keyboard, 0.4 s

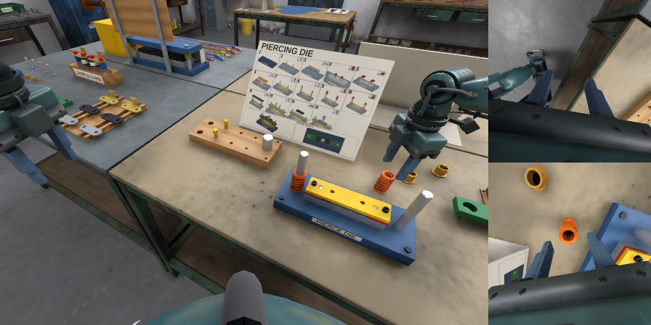R 380 387 400, 0 100 -1, 2 -1 -100, 54. L -330 265 278, 0 100 -1, 27 1 96, 51. Base. Head 0 43. Camera 478, 0 68 73, 100 0 0

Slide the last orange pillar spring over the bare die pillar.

R> d1 f1 e1
